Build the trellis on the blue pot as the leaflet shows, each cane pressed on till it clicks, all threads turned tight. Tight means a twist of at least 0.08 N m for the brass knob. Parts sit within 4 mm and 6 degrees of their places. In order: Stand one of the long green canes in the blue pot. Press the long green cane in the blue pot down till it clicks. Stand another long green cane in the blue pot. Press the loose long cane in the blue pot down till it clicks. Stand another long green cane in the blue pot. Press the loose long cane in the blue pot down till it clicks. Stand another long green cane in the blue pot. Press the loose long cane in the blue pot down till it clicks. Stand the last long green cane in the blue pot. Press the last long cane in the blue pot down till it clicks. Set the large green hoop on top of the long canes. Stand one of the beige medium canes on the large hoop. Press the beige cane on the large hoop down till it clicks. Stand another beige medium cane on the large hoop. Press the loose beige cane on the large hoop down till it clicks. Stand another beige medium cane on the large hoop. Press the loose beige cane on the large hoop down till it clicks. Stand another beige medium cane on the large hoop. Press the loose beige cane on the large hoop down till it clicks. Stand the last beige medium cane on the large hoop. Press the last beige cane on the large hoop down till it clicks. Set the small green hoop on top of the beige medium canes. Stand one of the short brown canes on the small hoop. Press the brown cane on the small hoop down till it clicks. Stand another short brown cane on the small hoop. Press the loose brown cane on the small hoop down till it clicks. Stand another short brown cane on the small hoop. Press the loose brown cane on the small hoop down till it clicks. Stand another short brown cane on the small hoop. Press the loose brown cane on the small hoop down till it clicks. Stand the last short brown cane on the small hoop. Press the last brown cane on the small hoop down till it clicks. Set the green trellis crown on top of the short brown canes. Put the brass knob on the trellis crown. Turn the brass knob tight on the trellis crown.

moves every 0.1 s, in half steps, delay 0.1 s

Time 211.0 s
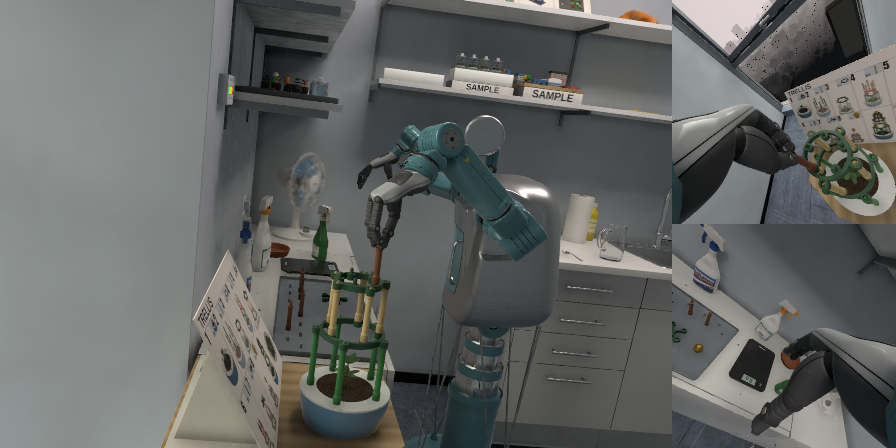C512 R543569749500600500400500508096t515488623i521606624m504606625e597562799 L527561500498600498575503566001t516462625i522444625m504447624e602556535

Lt500508500i500491500m500489501
L500498500t500508500i499490500m500488501
L500496500i499494500m500492501
L498490501i500499500
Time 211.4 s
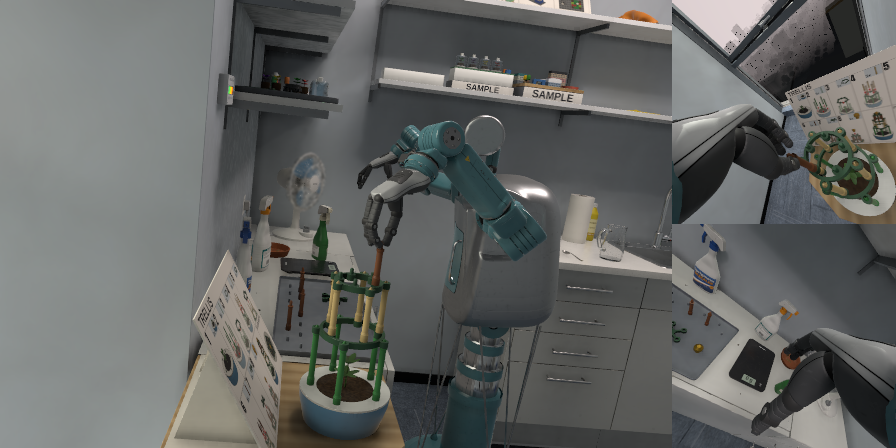C512 R543569749500600500400500508096t515488623i521606624m504606625e597562799 L527560500498600498575503566019t515469625i521435625m504436625e602556535

L496476508
L491468521500502500500i500501500
L481492549500506500500
L472526573500510500500
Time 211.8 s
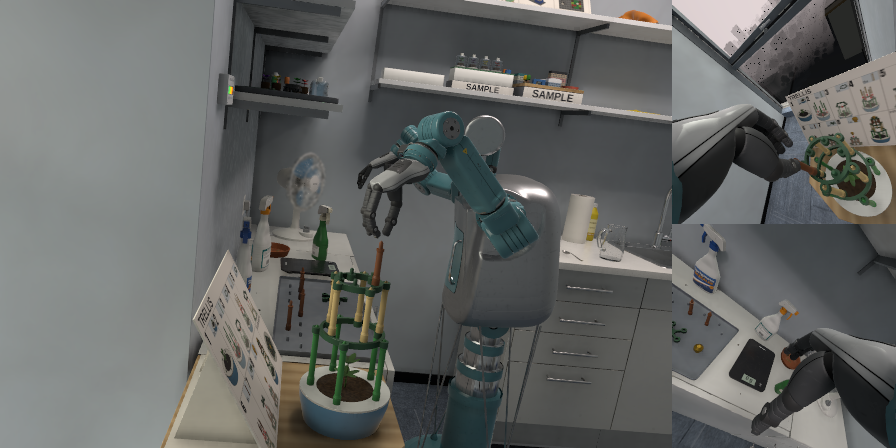C512 R543569749500600500400500508096t515488623i521606624m504606625e597562799 L525556505497600498577504564021t515471625i521435625m504435625e598556536

L467550584500512500500
L465558588500512500500
L465558588500514500500
L467558586502516499500
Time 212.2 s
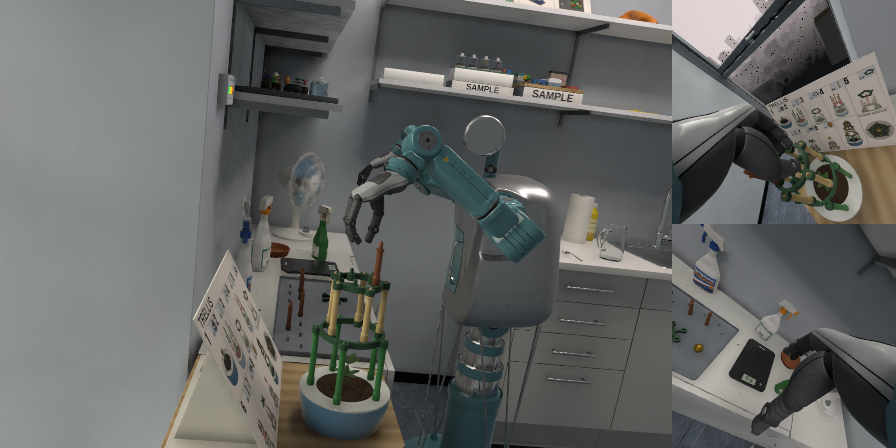C512 R543569749500600500400500508096t515488623i521606624m504606625e597562799 L518567524497600497582504557021t515471625i521435625m504435625e602558535

L465558585503518500500
L465556585503520500500
L465556585500520500500
L467556586500518500500
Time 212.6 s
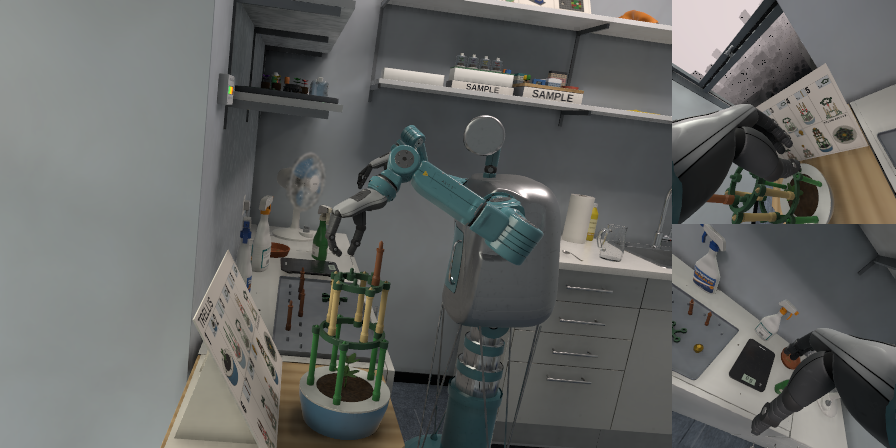C512 R543569749500600500400500508096t515488623i521606624m504606625e597562799 L511579542497600498589504545021t515471625i521435625m504435625e599560536

L465558588500520500500
L464556586501520502500
L465556585501520502500
L465558585502520499500e459518515
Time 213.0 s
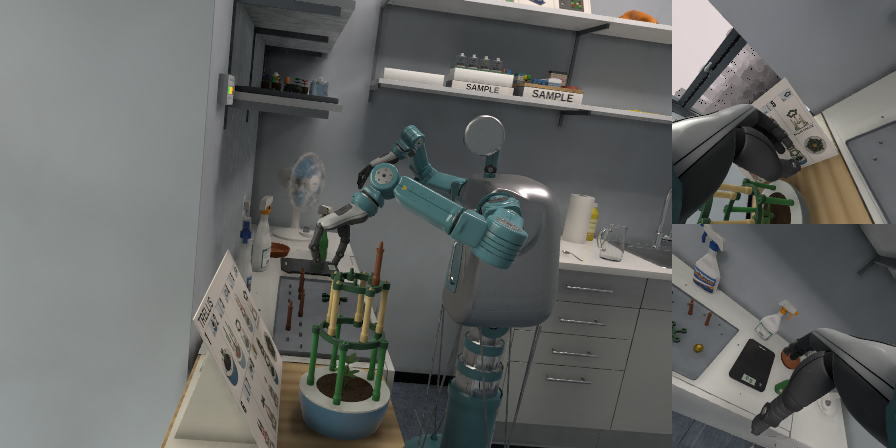C512 R543569749500600500400500508096t515488623i521606624m504606625e597562799 L503591560496600498595504532021t515471625i521435625m504435625e592564538

L465558585500520500500
L465554585500518500500
L467556586500518500500
L465556585501516502500
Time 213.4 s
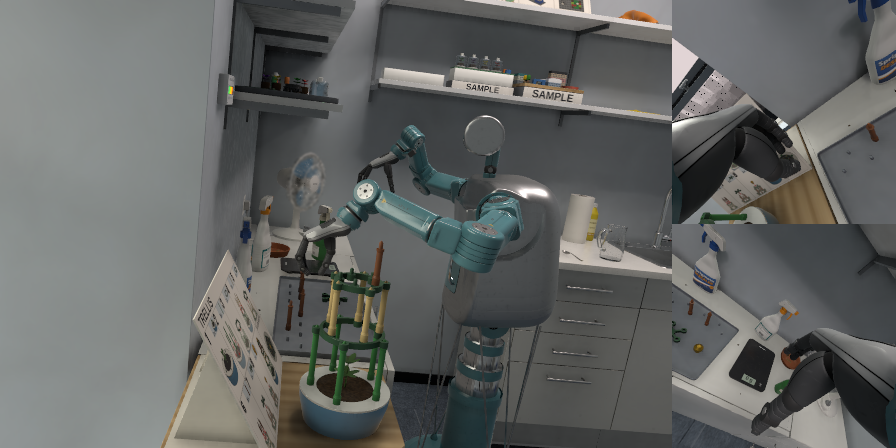C512 R543569749500600500400500508096t515488623i521606624m504606625e597563799 L496604578497600499598503519021t515471625i521435625m504435625e581569543

L465558585501516502500
L467558586500514500500
L469554582500512500500
L470550577500512500500
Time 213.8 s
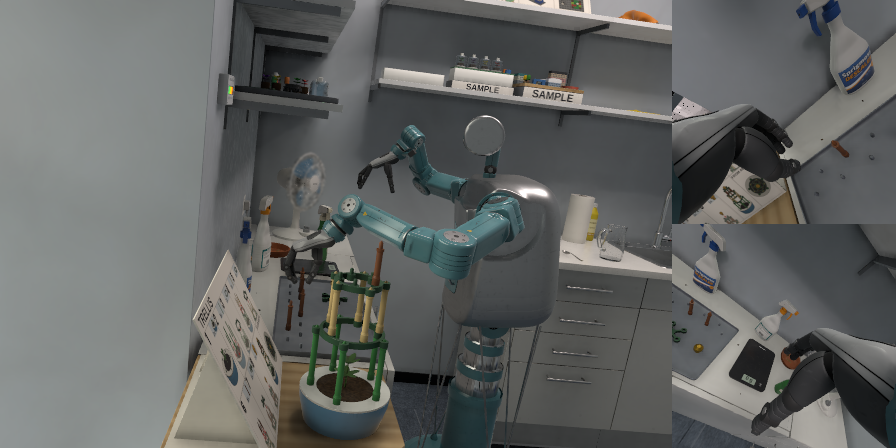C512 R543569749500600500400500508096t515488623i521606624m504606625e597563799 L489614594497600499600503509021t515471625i521435625m504435625e573575549

L473540562501508502500
L481530546501504502500
L491518524500502500500
L499506508500502500500
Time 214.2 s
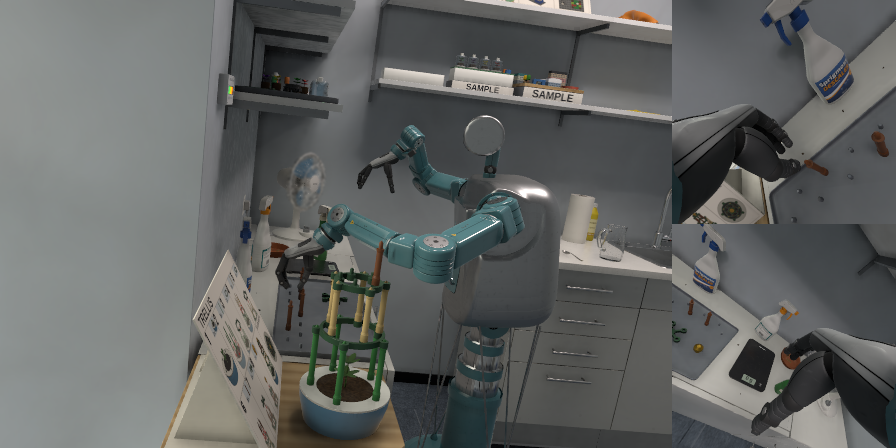C512 R543569749500600500400500508096t515488623i521606624m504606625e597563799 L485622606496600500600504504021t515471625i521435625m504435625e565581558

hold
hold
hold
L498530497
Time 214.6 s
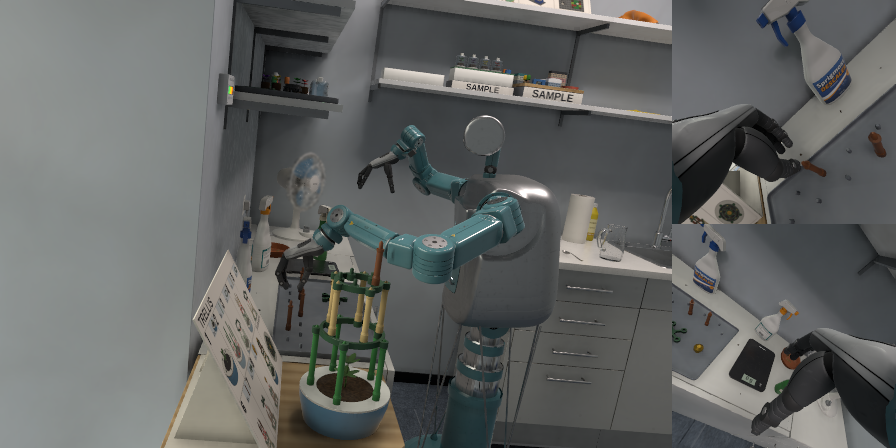C512 R543569749500600500400500508096t515488623i521606624m504606625e597563799 L485622607496600500600504504021t515471625i521435625m504435625e565581558

L498562497e504514502
L499574498e505520504
L500564500
L500548500
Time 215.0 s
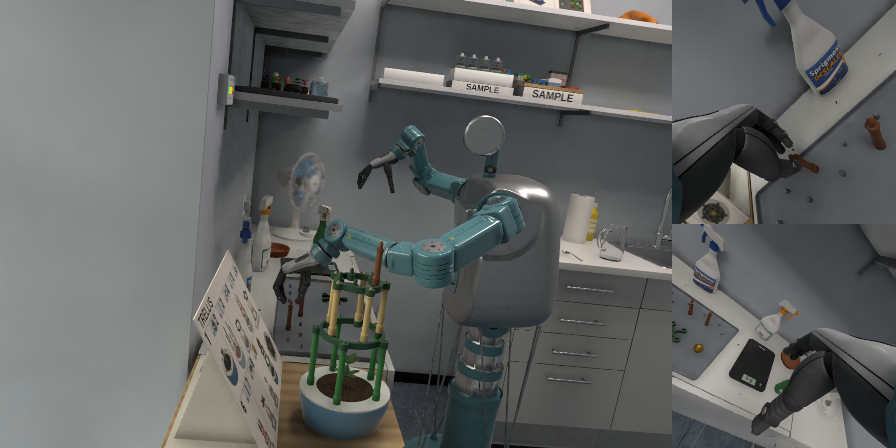C512 R543569749500600500400500508096t515488623i521606624m504606625e597563799 L484636606497600500600503504021t515471625i521435625m504435625e566585559

L500528500
L500512500
hold
hold
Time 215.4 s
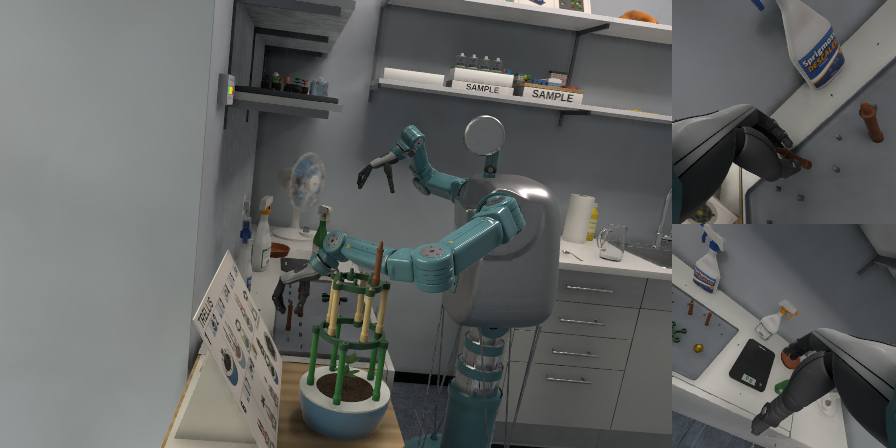C512 R543569749500600500400500508096t515488623i521606624m504606625e597563799 L484639606496600500600504504021t515471625i521435625m504435625e566587559

Lt500495500i500503500m500503500
Li501503500m500504499
Lt500495500i501503500m500504499
Lt500494500i500503500m500505499
Lt500494499i500503500
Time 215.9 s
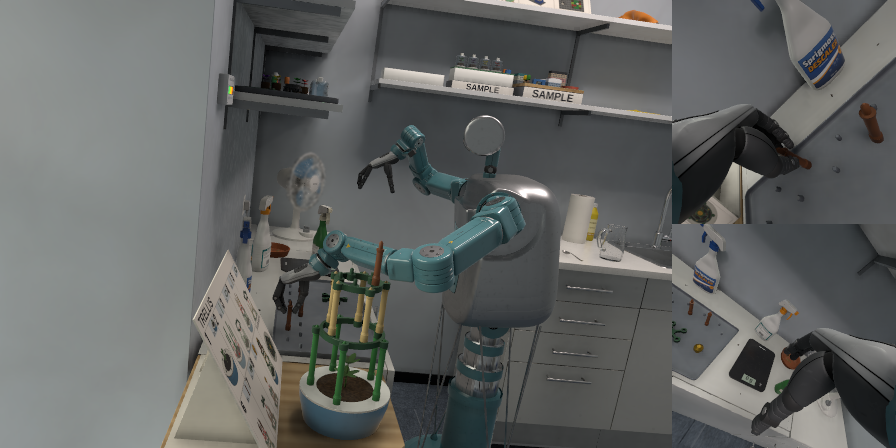C512 R543569749500600500400500508096t515488623i521606624m504606625e597563799 L484639606496600500600504504011t516465625i522439625m504440625e566587559

Li500504499m500504499
Lt500497500i500504499m500505499
Lt500495499i500504499
Lt500493499m500505499
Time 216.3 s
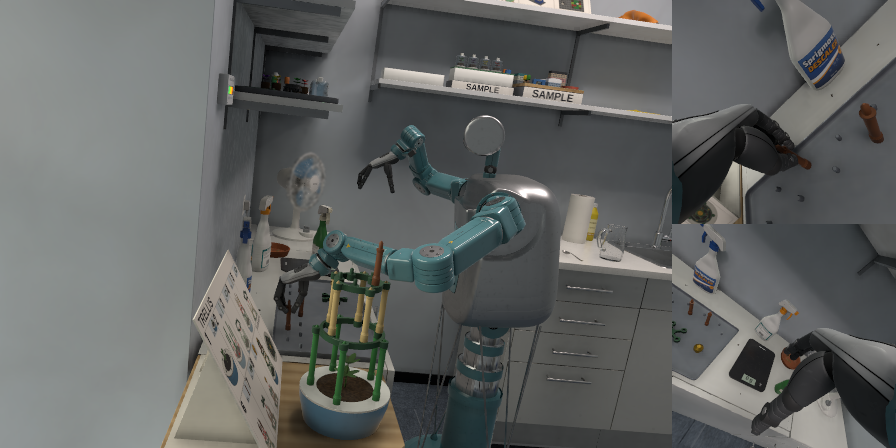C512 R543569749500600500400500508096t515488623i521606624m504606625e597563799 L484639606496600500600504504005t516463625i522442625m504443624e566587559

Lt500491498m501505498
Lt499492498i499502500m501506497
Lt498494498
Lt497497499
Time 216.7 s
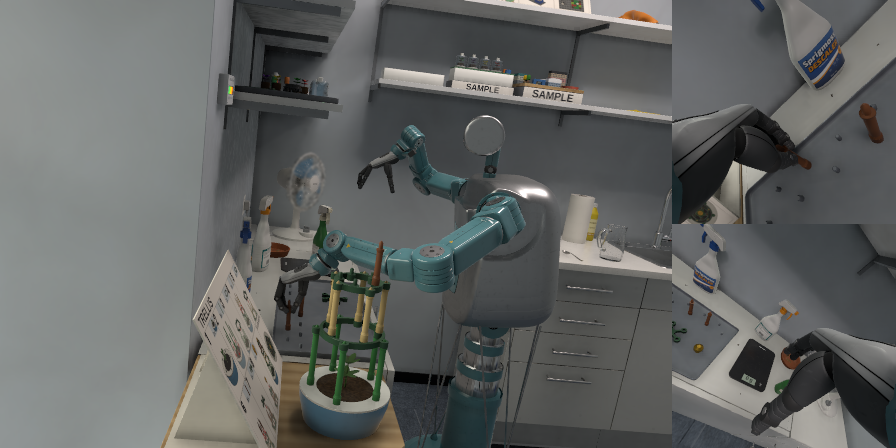C512 R543569749500600500400500508096t515488623i521606624m504606625e597563799 L484639606496600500600504504004t516462625i521442626m504444624e566587559

L500486500
L500462500
L503436488500496500500
L509422469500492500500
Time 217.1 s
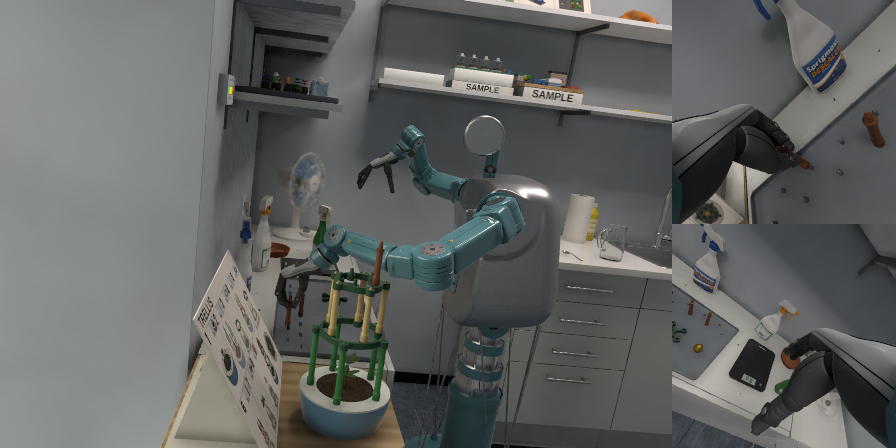C512 R543569749500600500400500508096t515488623i521606624m504606625e597563799 L484632606496600500600504505005t514463625i521443625m505445624e566584558

L515418447500490500500
L522424432502486499500
L524432421502484499500
L524436418500482500500
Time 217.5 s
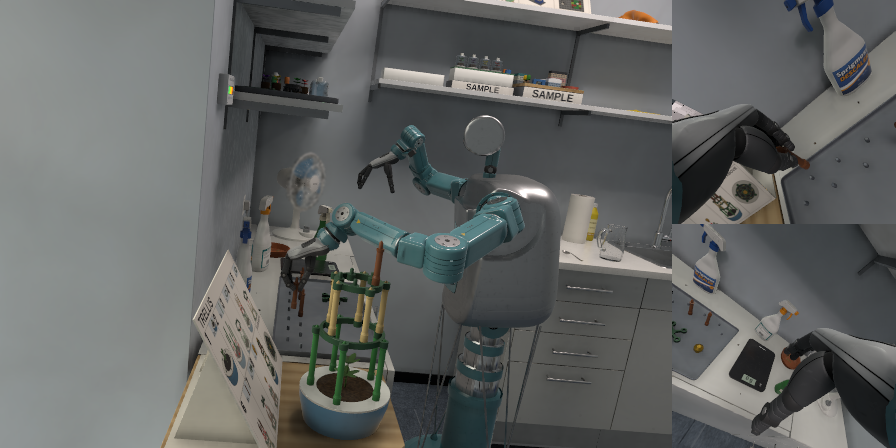C512 R543569749500600500400500508096t515488623i521606624m504606625e597563799 L489616592496600500599504514005t514463625i521443625m505445624e572577550

L526436417499480498500
L526436417500478497500
L524436418502478499500e537462473
L524438418500476500500
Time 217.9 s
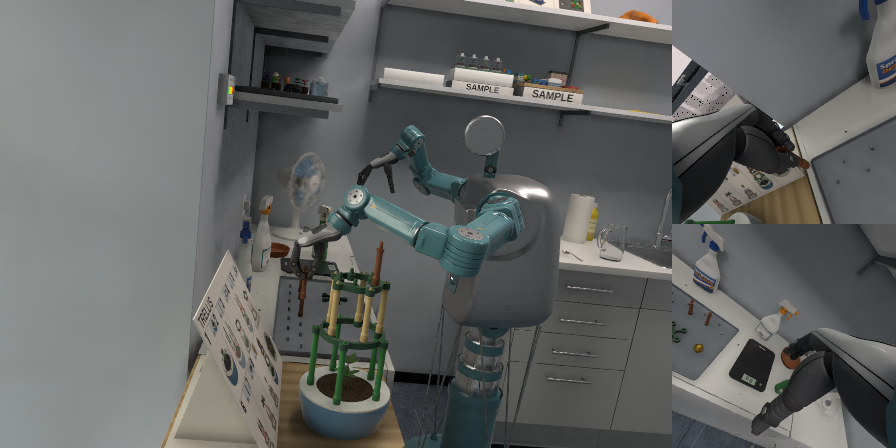C512 R543569749500600500400500508096t515488623i521606624m504606625e597562799 L494602574497600500596503529005t514463625i521443625m505445624e580569544

L526436417500476500500
L525438415502474499500
L525438415502474499500
L524436418500474500500
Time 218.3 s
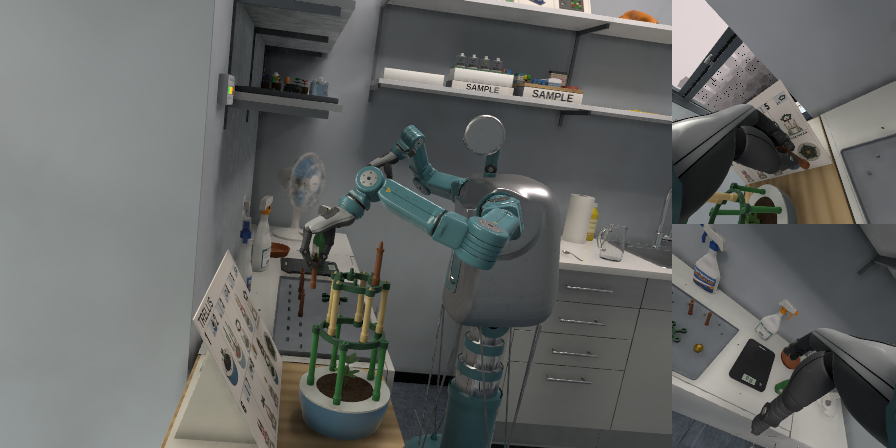C512 R543569749500600500400500508096t515488623i521606624m504606625e597562799 L499590559497600500589503545004t514463625i521443625m505445624e586565541

L524436418500474500500
L526436417500474500500
L526436417499476498500
L524438418499476498500
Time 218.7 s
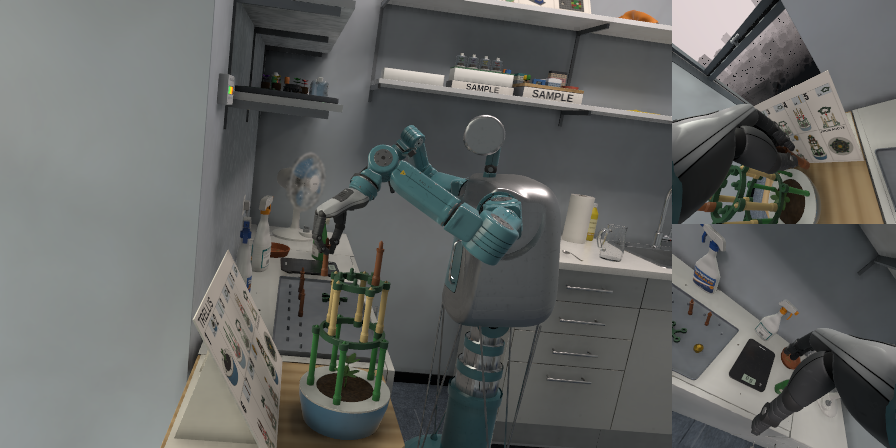C512 R543569749500600500400500508096t515488623i521606624m504606625e597562799 L505575539497600500578502562004t514463625i521443625m505445624e589561539

L524438418500476500500
L524436418500478500500
L526436417500478500500
L526438417499480498500
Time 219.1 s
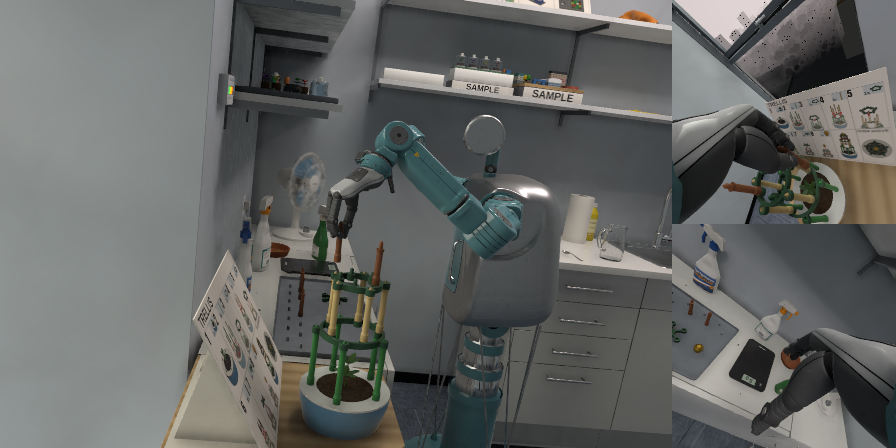C512 R543569749500600500400500508096t515488623i521606624m504606625e597562799 L510563523497600501568501573004t514463625i521443625m505445624e588558540

L525440415499482498500
L523444413498482501500
L524472418498484501500
L522516429497488500500
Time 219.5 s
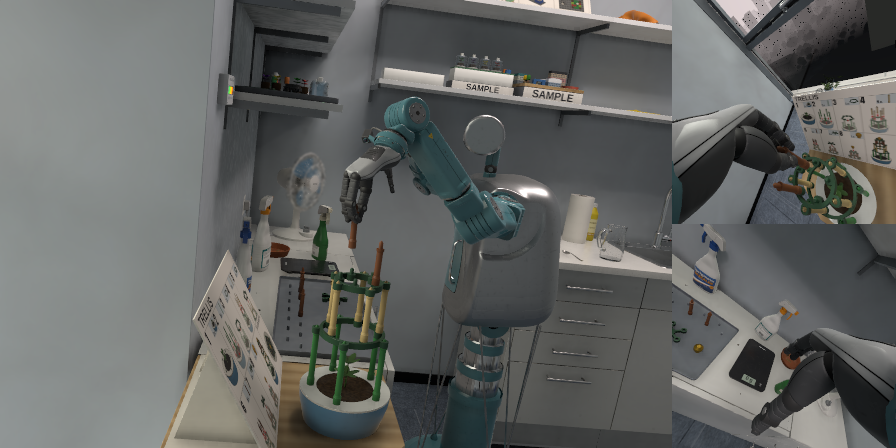C512 R543569749500600500400500508096t515488623i521606624m504606625e597562799 L516551503497600501557501582004t514463625i521443625m505445624e582551543

L515548449
L507554472
L501540492500498500500
L500518500
